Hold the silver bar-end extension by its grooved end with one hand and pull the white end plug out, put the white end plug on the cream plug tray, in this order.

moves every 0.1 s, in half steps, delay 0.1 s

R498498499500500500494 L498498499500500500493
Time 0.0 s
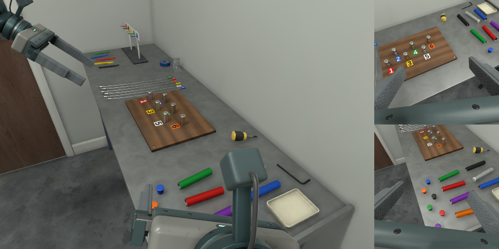C537 R507579309487560579598522500128e502605205 L433574416576564507513495401128e319588410

R507502511497504501500 L506502494501502503500
R523512532490512501490 L519510488501502505488
R545524561483524502500 L537520480500506512500
R567534588476534502490 L555532474500508516488
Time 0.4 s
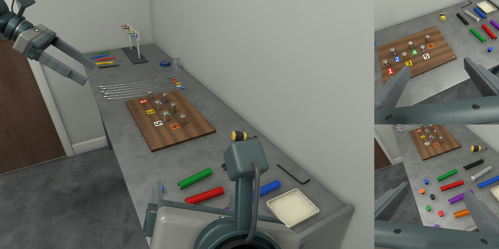C537 R510581314491563577597522494112e506601206 L436576414574567506512496401109e322587411

R580542605471542502500 L567536469502510520500
R588548612469544501490 L571540465501510522487
R588552612469546501500e599364576 L572540464503510523500
R586558611469546501491e594358590 L572540464501510522488
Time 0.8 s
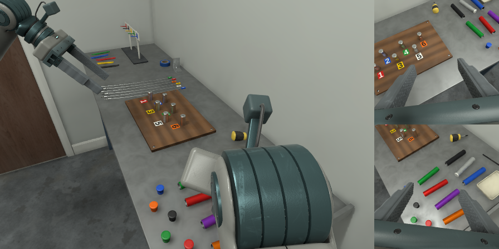C537 R524588331506575566592521468092e522583215 L448583409566575502506497400084e335583411

R582564609469544501500e585356603 L572540464503510523500
R582570606471544502491 L571540465501510522487
R580576605471542502500 L571538465503510523500
R579580599472542500491 L571540465501510522488
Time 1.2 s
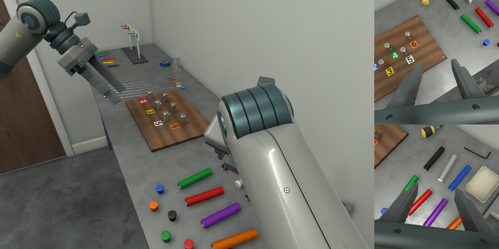C537 R538600349518586548581515444074e535559234 L460590404556583499501499400059e350579409

R576582600472542500500e537358670 L572538464504510521500
R576584596472542500495e521362686 L572538464502510520493
R570574587475538499500e505378686 L565534468503508518500
R557562573479532500500e490398671 L553528473502508517500
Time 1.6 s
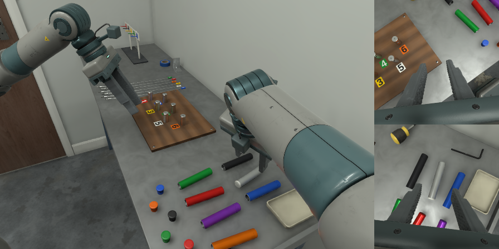C537 R550614365525592529566505425060e540537262 L472596398545589497495499400040e365574404

R540542551487522499500e485428628 L537520480
R521520528
hold
L500498496502500501500
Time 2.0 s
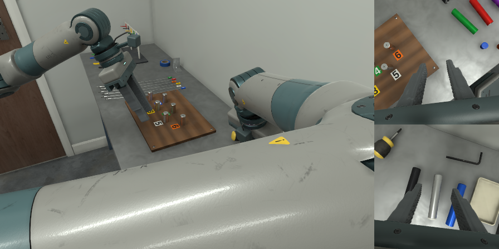C537 R556620371528594520559500419060e538528277 L477599396541591497493500400040e372572401

hold
hold
hold
hold
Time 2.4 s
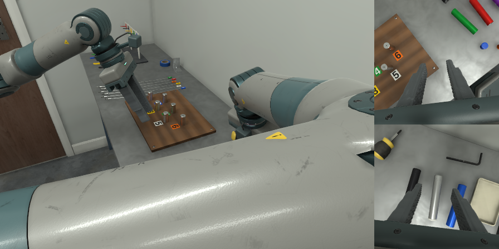C537 R556620372528594521559500419060e538528277 L477599396540591497493500400040e372572401

R497494498 L494496499
hold
hold
L497496498
hold
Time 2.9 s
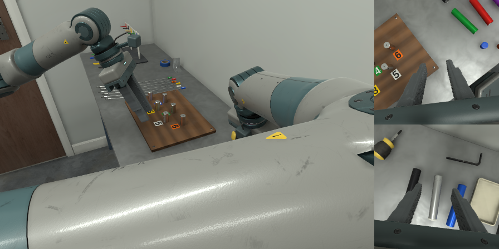C537 R556619372528594521559500419060e538528277 L477599396540591497493500400040e372572401

hold
R504518500498502499476e497494521
R511542504e495492536
R518562508e493492547
R521568512500502500500e491492555
R520558509e492498549
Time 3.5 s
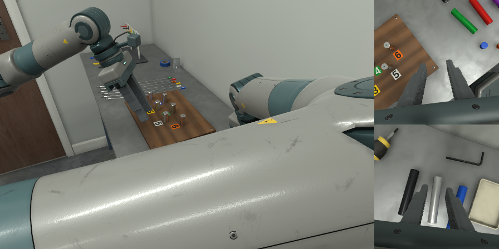C537 R558626373528594519558499418036e537527283 L477599396540591497493500400040e372572401

R514544508e495504541
R507528504
R503516502
hold
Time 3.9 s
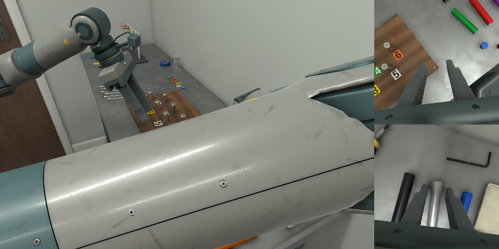C537 R560634374528594519557500418036e536527287 L477599396540591497493500400040e372572401

hold
hold
R497496498500500500464
hold
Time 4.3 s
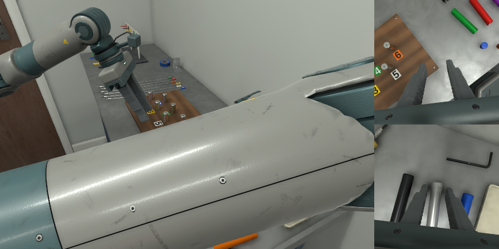C537 R561635374528594519557500418034e536527287 L477599396540591497493500400040e372572401

hold
hold
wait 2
R496470500502506504500 L507494492501508494500
R490442497504514509500 L515490486502516489500
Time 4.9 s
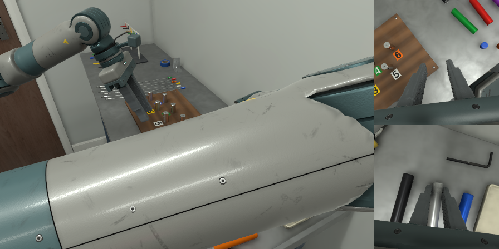C537 R561634374528594519557500418021e536527287 L477599396541591497492500400040e372572401

R475424492505530519500 L528484477504526481500
R458426485507544527500 L536478470506532478500
R444444481508552535500 L543476467506538474500
R436460479508556537500 L546474465506540474497
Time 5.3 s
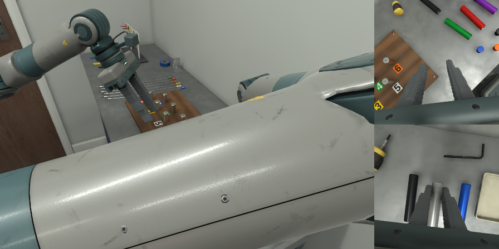C537 R555623373520596519538510408021e536524282 L483596391550586492476505403040e372574401

R432474478510558538500 L546476465506540474500
R429480479510558538500 L546476465507540472500e516526484
R429482479510558538500 L546478462507540472500
R429482479509558540500e509526457 L547480460507540472500
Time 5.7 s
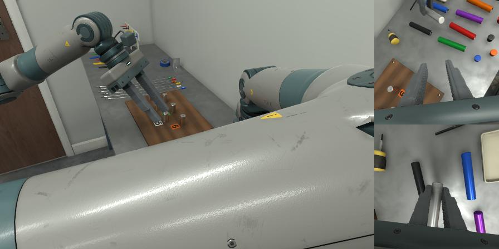C537 R545620369505598520503520402021e537525275 L490593386559579482456513411037e374577399

R431482480511560541500 L547484460507540472500
R429484482511560541500 L547492463507540472497
R429482482510558538500 L548504461506538474500
R431482483510556538500 L549514464505534475500
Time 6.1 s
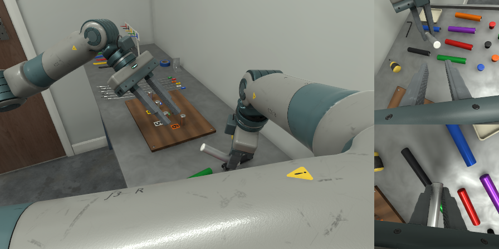C537 R534617367492596527466523409021e538529266 L499591380565570471440524424034e378580395

R439484485509550533500 L542522469503528479500
R450486487507540527500 L533522475503522483500
R467490492503526518500 L518514485
hold
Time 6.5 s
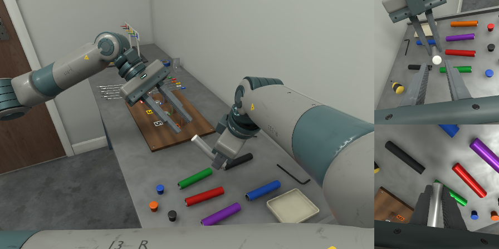C537 R526615365484593534441519421021e539534258 L505595375567564463433532433034e381584392

hold
R497496498502500501500
hold
hold
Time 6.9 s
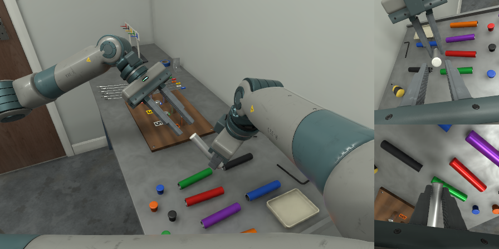C537 R525615365483592535439518422021e539535258 L505595375567564463432532434034e381584391

hold
L497498498
L499500497
L508508491
L519514483502500501496
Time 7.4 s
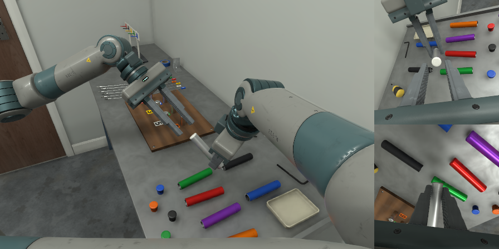C537 R525615365483592535440518422021e539535257 L506596375567564463432532434034e382584391

L526518480
L523518484
L516514489
hold
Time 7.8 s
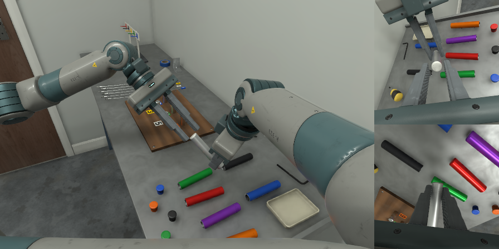C537 R525615365483592535440518422021e539535257 L510599372567565463432532434030e385585388

hold
L498500499500500500470
hold
hold
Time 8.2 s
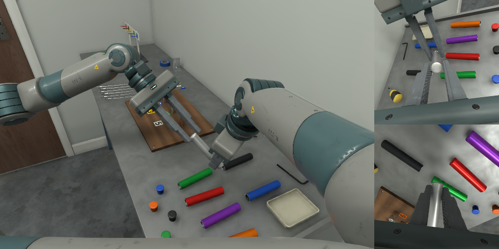C537 R525615365483592535440518422021e539535258 L510599372567565463432532434021e385585388

hold
L497496498
L494494499495494501500
L493492500487488506500
L492492502469470517500
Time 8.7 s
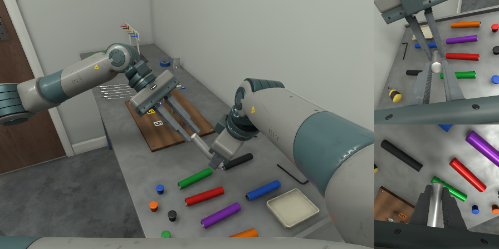C537 R525615365482592535440518422021e539535258 L510599372567564463433530432021e385585388

L491492504453454526500
L491492504439440534500e505510491
R499500497 L490492501429432537500
L492490502426428540500
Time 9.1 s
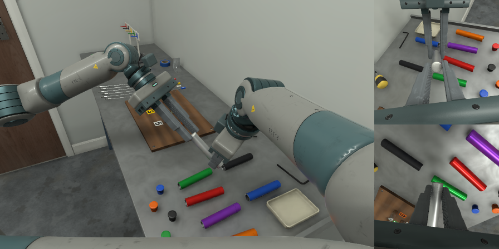C537 R525615365482592535440518422021e539535258 L510599372567564463454497411022e385586387

L492490502425428542500
L492490502425428542500
L492490502426426540500e498496503
L492492502426426540500e496494507
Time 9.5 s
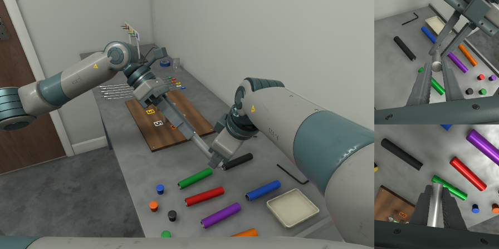C537 R524615365482592535440518422021e539535258 L509598373567565463497453412021e386587387

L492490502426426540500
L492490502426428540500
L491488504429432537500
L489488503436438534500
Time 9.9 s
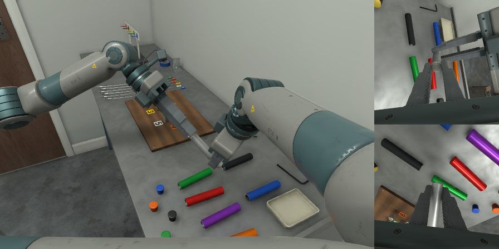C537 R524615365482592535440518422021e539535258 L509598373567565463540427445021e385587387

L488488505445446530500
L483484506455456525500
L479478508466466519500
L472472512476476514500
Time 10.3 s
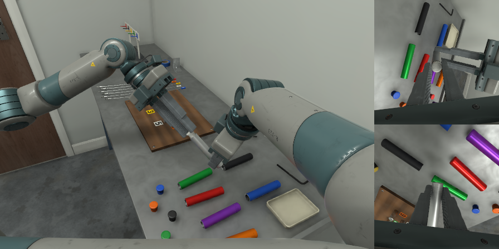C537 R525615365482592535440518422021e539535257 L507596374567565464562424479021e385588387

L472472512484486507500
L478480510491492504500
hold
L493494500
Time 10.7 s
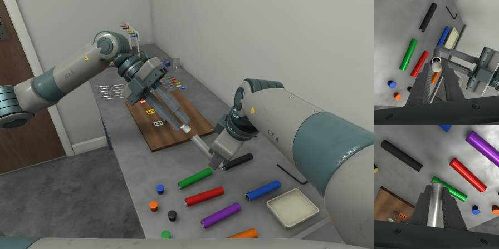C537 R525615365483592535440518422021e539535257 L503593376567564463566425489021e383587389

L497496498
hold
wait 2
R509498501498490492500
R523500504496480486500
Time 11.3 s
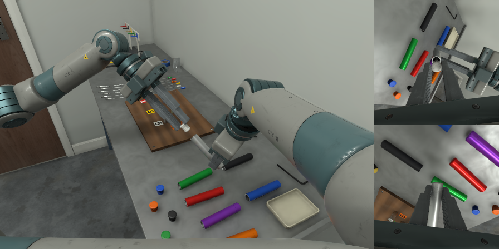C537 R525615365483592535441518422021e539535258 L503593376567565463566426489021e383587389

R539504509494464475500
R553506512490454469500
R561508515489446463500
R567506516490442462500e495472564
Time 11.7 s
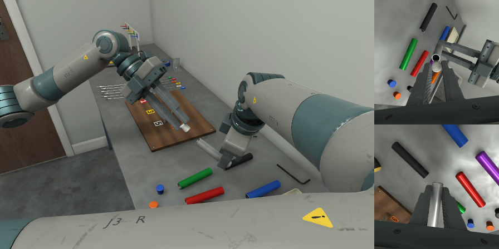C537 R533617367490596527463522410021e538529266 L503593376567565463566426489021e383587389

R567506516491442460500
R569506517491442460500
R569506517491442460500
R568506519490442462500
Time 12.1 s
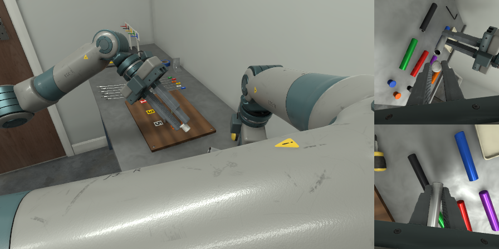C537 R544618369503598520500520402021e537525274 L503593376567565463566426489021e383587389

R568508519491442460500
R566512518491442460500
R560526517491442460500
R554540515490446462500e498512538
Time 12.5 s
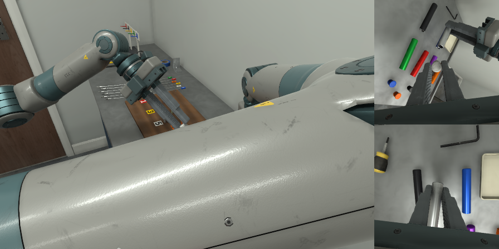C537 R556621373518597518535511407021e536523281 L503593376567565463566426489021e383587389

R535556511490454469500
R519564507495466476500
R506558501496480486500
R499544497500490493500
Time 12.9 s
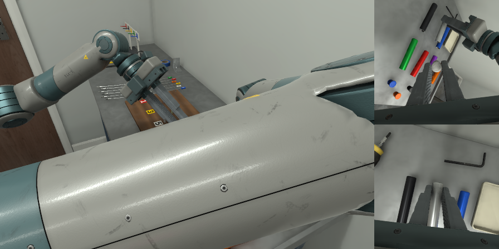C537 R561631374528594519556500417021e536526286 L503593376567565463566426489021e383587389

R497526498
R497512498500498500515
R498504499
R498500499500500500500
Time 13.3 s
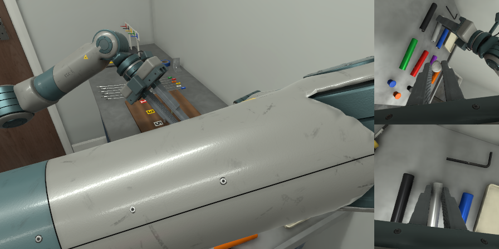C537 R561635374529594519557500418021e536527287 L503593376567565463566426489021e383587389

hold
hold
hold
R497496498
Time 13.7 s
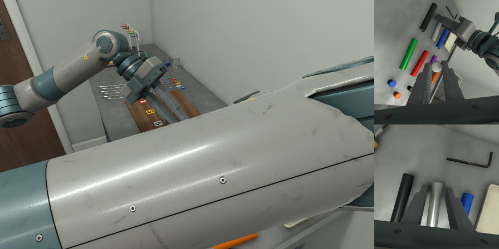C537 R561635374529594520557500418036e536527287 L503593376567565463566426489021e383587389

R495486497
R490470494502502501500
R476440486502510508500
R461412479503520518500
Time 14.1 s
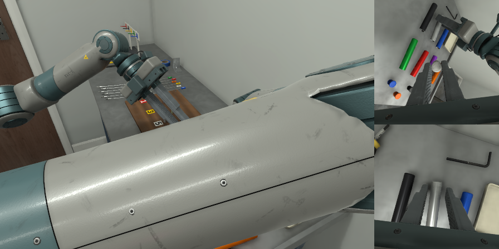C537 R559631373528594520556501417036e536526285 L503593376567565463566426489021e383587389

R440400476506534529500
R421402477508544537500
R407412480509550545500
R403422483509554547500e502498457
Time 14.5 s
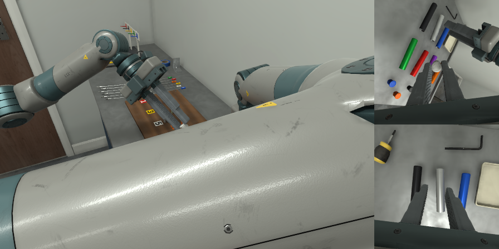C537 R549616370515597520536513408036e536522276 L503593376567565463566425489021e383587389

R402426485508554549500e504506458
R402426485508554549500
R401426486508554549500
R400426488508554549500
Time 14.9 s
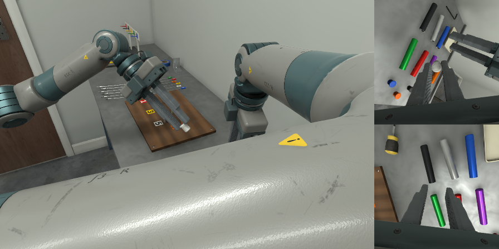C537 R534604368495597524502524403036e537523268 L503593376567565463566426489021e383587389

R402426489508554549500
R406426491508554549500
R411434497509554547500
R418444505509552547500
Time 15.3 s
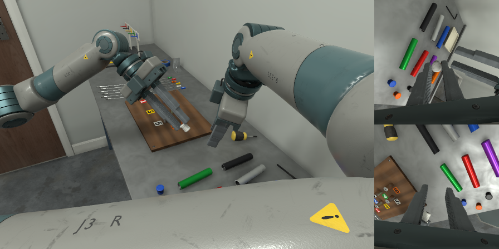C537 R519593367479592533466525409036e537525260 L503593376567565463566426489021e383587389

R435460513508546542500e505530473
R451472516508538535500
R471484513506524522500
R484492507
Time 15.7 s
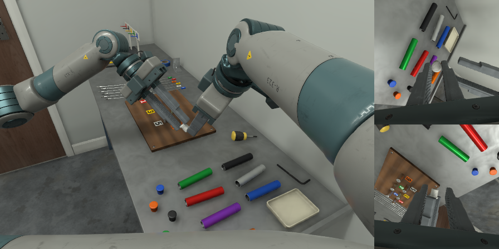C537 R510588369470585543441519421036e537530255 L503593376567565463566426489021e383587389

hold
hold
hold
R490516508
R485534517
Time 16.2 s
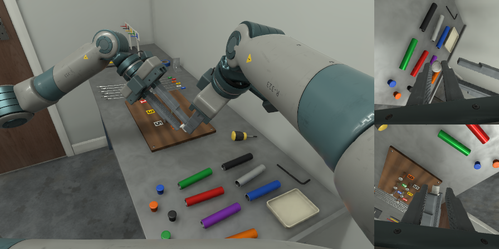C537 R509588370469584544440519422036e538530255 L503593376567565463566426489021e383587389

R481548524
R481546524
R484534519500500500500
R487522511
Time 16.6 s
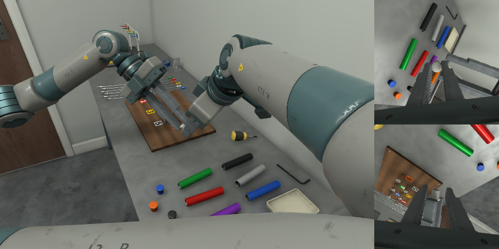C537 R507595374469584544440518422036e538528260 L503593376567565463566426489021e383587389

hold
R495504501
hold
R498498499500500500464
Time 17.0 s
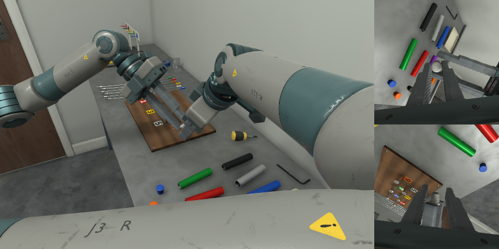C537 R506597375469584544440518422036e538527262 L503593376567565463566426489021e383587389

hold
hold
hold
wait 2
L497498498500500500515
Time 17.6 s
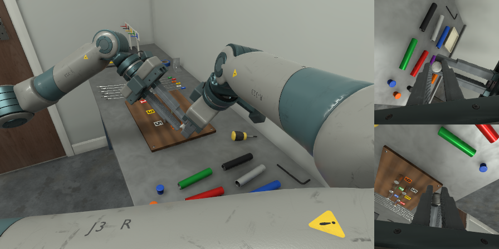C537 R506597375469584544440518422016e538527262 L503593376567565463566426489021e383587389

hold
hold
hold
L493492500
L485486505
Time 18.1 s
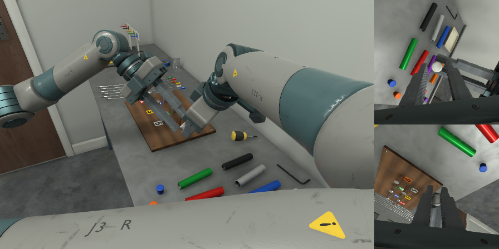C537 R506597375469584544440518422016e538527262 L503593376567565463566426489036e383587389

R507500492499496495500 L467470513
R526506483498488487500 L442450524
R553514469495476476500 L415432531500500500510e450488538
R581522457491464467500 L390422530e436486546
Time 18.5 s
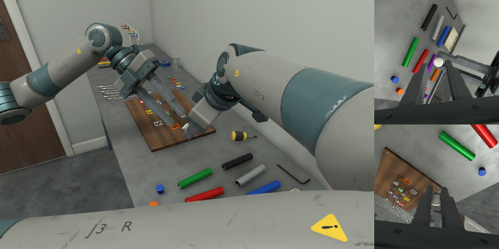C537 R510598373471586541445520419016e538528261 L496586379567565463566426489046e378586394

R600528448488458458500e503506499 L384426527500500500504e433490544
R611530442485454454500e502506501 L396436520
R614530439486452452500 L423456513
R617530439486452452500 L456474504
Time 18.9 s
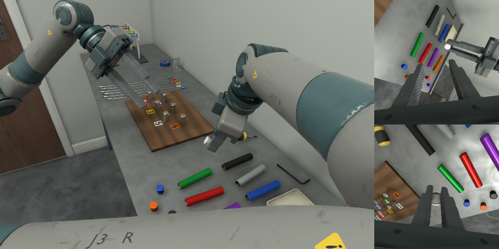C537 R527603364483594530473524407016e538529259 L479576383567564464566425489050e367585400

R618530441487452451500 L479488500
R619528443485452450500
R619528443485452450500
R618526444485450450500e502524480
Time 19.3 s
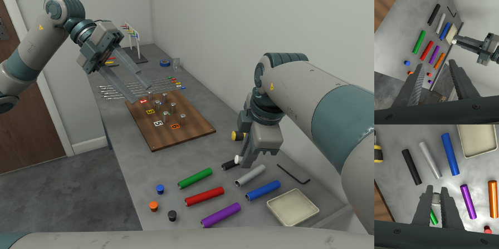C537 R546609355502598521505520402016e538531257 L477575383567565464566426489050e366584401

R618526444486450452500
R620528445486450452500
R611540449487456460500
R591562459486464469500
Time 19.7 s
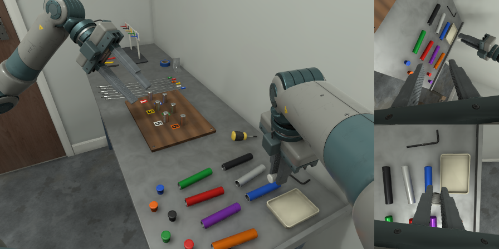C537 R566614346521596516536508407016e538538251 L477575383567565463566426489050e366584401

R564574470487474483500
R535574484490484494500
R514556492495492501500
R502532497
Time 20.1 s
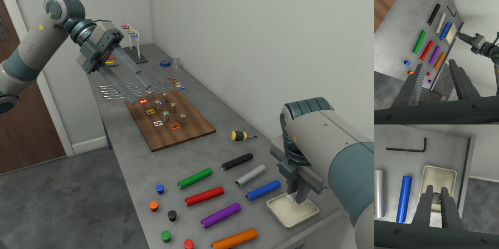C537 R574626343526596513547500411016e539539253 L477575384567565463566426489050e366584401

R499512497
hold
hold
hold
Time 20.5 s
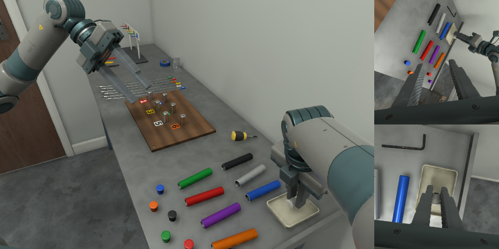C537 R574628343525596513547500412016e539539254 L477575383567565463566426489050e366584401

R497510498
R497522498
R497530498
R498528499500500500500
R498520499
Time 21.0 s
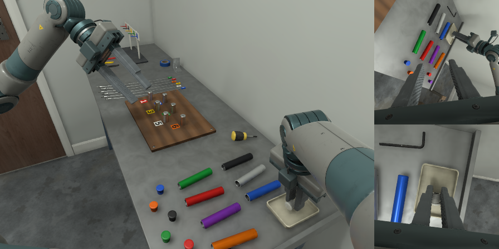C537 R574631343525596513547500412016e539539256 L477575383567565463566426489050e366584401

R498510499500500500520
hold
hold
hold
